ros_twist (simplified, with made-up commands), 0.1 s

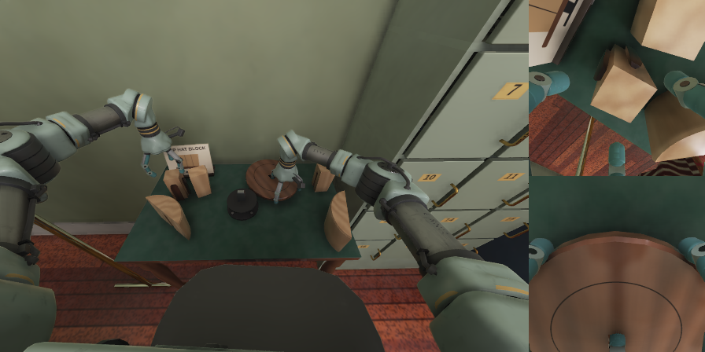R 605 -54 40, 5 3 -100, -9 100 3, 126, tips 0 -71 148, 61 34 148, -62 37 147. L 596 392 157, 0 0 -100, -26 -96 0, 96, tips 0 56 147, 48 -28 146, -49 -28 146. Base. Camera 110 5 616, 70 3 -71, 4 -100 0

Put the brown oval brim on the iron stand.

right_twist: {linear: {x: 0.002, y: -0.003, z: 0.057}, angular: {x: 0.00, y: 0.00, z: 0.00}}
right_gripper: {position: 0.111}
right_thumb: {thumb_x: 0.000, thumb_y: 0.000, thumb_z: 0.000}
right_index: {index_x: -0.010, index_y: 0.012, index_z: -0.001}
right_middle: {middle_x: 0.000, middle_y: 0.000, middle_z: 0.000}
left_twist: {linear: {x: 0.000, y: 0.000, z: 0.000}, angular: {x: 0.00, y: 0.00, z: 0.00}}
left_gripper: {position: 0.097}
left_thumb: {thumb_x: 0.000, thumb_y: 0.000, thumb_z: 0.000}
left_index: {index_x: 0.000, index_y: 0.000, index_z: 0.000}
left_middle: {middle_x: 0.000, middle_y: 0.000, middle_z: 0.000}
cmd_vel: {linear: {x: 0.000, y: 0.000}, angular: {z: 0.00}}
